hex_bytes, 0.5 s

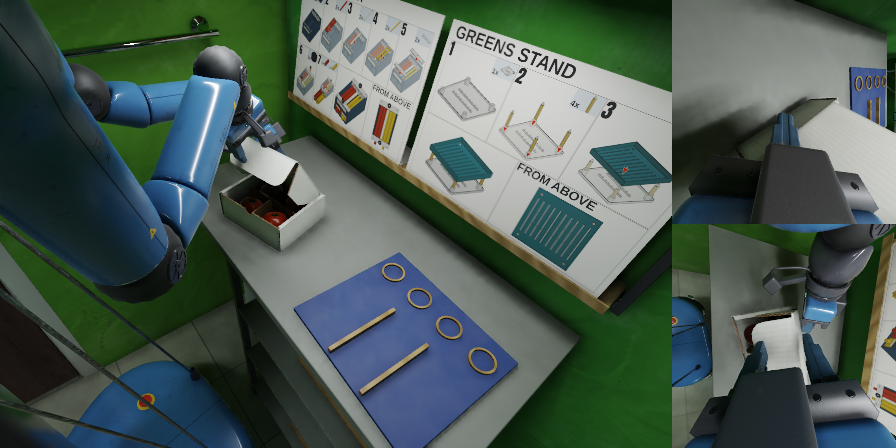R -154 433 695, 4 87 48, 54 -42 72, 52. L -80 557 786, 59 76 -27, 24 -48 -84, 0. Base. Camera 631, 5 68 73, 100 -7 0

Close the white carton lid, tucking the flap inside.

77D538A215837F67529657FD8058027EC7F87F3FF8800800800
